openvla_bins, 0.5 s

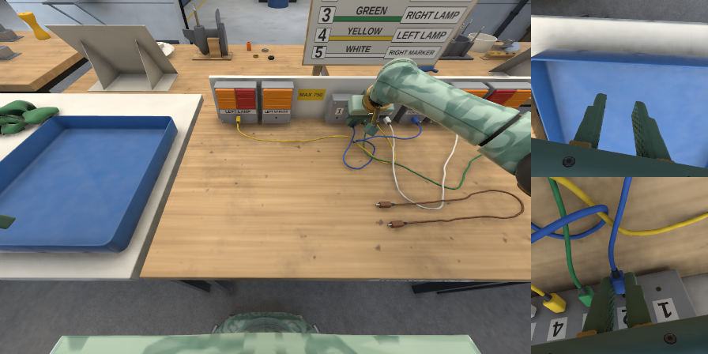R 290 -182 613, 1 14 99, -100 0 1, 13. L -472 73 319, 3 47 88, -98 -15 12, 30. Base. Head 0 53. Camera 427, 0 -60 -80

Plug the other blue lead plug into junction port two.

128 119 135 128 128 128 0 128 128 128 128 128 128 69 128 128 128 128 128
